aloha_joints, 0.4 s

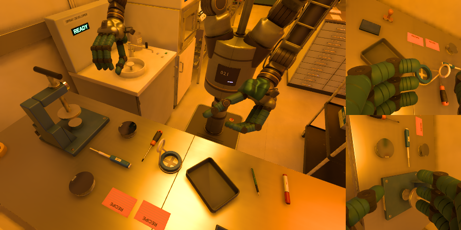R joints 39 16 -5 115 64 29 -104, 654 -541 310, 66 20 -72, 75 -7 66, 67, tips 0 -55 232, 37 40 234, 0 40 234, -37 40 234. L joints -6 36 -12 131 163 36 -67, 747 120 236, 74 -27 -62, 4 -90 44, 82, tips 0 128 229, 37 17 210, 0 17 210, -37 17 210. Torso joints 251. Camera 1271 75 782, -65 -28 -71, -41 91 2
[-0.108, 0.622, -0.216, 2.291, 2.841, 0.629, -1.176, 0.41, 0.000, 0.128, 0.229, 0.037, 0.017, 0.210, 0.000, 0.017, 0.210, -0.037, 0.017, 0.210, 0.681, 0.285, -0.090, 2.004, 1.115, 0.507, -1.813, 0.33, 0.000, -0.055, 0.232, 0.037, 0.040, 0.234, 0.000, 0.040, 0.234, -0.037, 0.040, 0.234, 0.251]

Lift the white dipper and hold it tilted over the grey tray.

[-0.451, 0.710, -0.511, 2.281, 2.871, 0.654, -0.848, 0.39, 0.000, 0.128, 0.229, 0.037, 0.021, 0.204, 0.000, 0.021, 0.204, -0.037, 0.021, 0.204, 0.677, 0.274, -0.074, 2.023, 1.105, 0.450, -1.924, 0.27, 0.000, -0.045, 0.232, 0.037, 0.038, 0.234, 0.000, 0.038, 0.234, -0.037, 0.038, 0.234, 0.252]
